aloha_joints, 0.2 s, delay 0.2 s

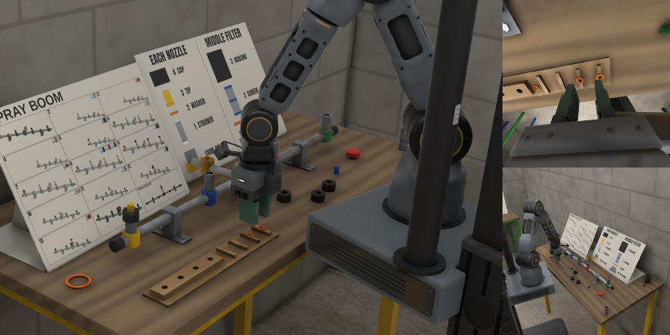R joints -47 21 133 -1 26 35, 282 234 61, 0 -1 -100, 22 -97 1, 29. Torso joints 531. Base. Camera -771 1222 798, 67 -62 -41, -66 -75 5
[-0.817, 0.361, 2.327, -0.025, 0.462, 0.615, 0.30, 0.531, 0.000, 0.000, 0.000]

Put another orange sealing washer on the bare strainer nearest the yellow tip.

[-0.851, 0.432, 2.305, -0.009, 0.412, 0.635, 0.30, 0.531, 0.000, 0.000, 0.000]
